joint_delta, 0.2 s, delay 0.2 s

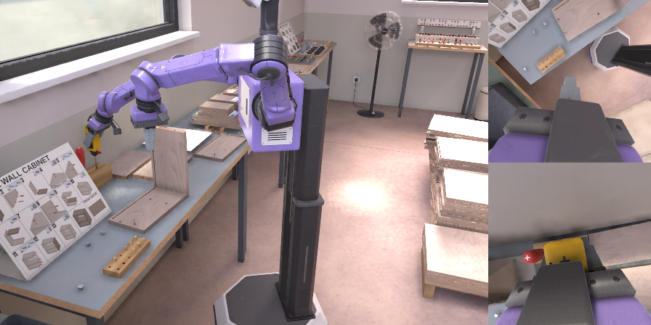R joints 97 24 64 63 -87 -72 97, 724 -229 995, 47 -26 -84, -47 -88 0, 46. L joints 169 43 15 111 -17 -78 -27, 458 277 1172, 6 -16 -98, -96 -29 -1, 0. Torso joints 827. Base. Camera 371 1486 1663, -15 -90 -42, -99 16 1

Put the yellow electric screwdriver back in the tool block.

R474491482485481543497491 L502501499501500500500500 B500500500
